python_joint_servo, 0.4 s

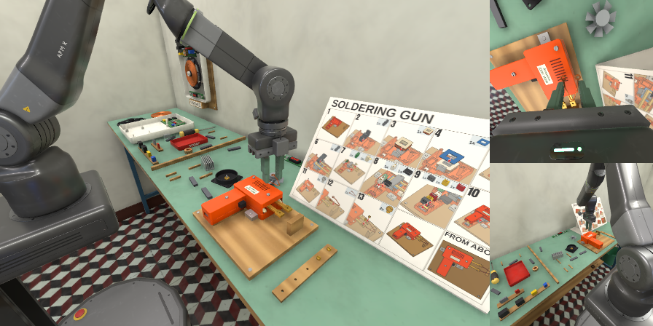R joints 27 50 77 0 53 -104, 525 -308 100, 0 0 -100, 98 -22 0, 27. Torso joints 487. Base. Camera 179 -667 402, 52 72 -47, 79 -61 -5
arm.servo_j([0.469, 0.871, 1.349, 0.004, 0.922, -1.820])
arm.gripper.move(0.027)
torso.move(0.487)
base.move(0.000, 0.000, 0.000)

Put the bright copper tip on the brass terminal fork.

arm.servo_j([0.619, 0.944, 1.261, -0.006, 0.933, -2.156])
arm.gripper.move(0.022)
